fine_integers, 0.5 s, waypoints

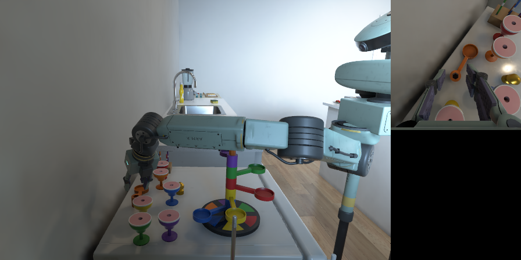R 914 17 932, 29 -45 -85, -84 -54 0, 46. Base. Camera 732 730 1292, -1 -97 -25, -100 1 0
91449,1707,93202,24426,-13387,7046,4558,0,0,0

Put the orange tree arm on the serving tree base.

91556,1686,88222,24407,-13555,6988,4559,-16,-24,-1
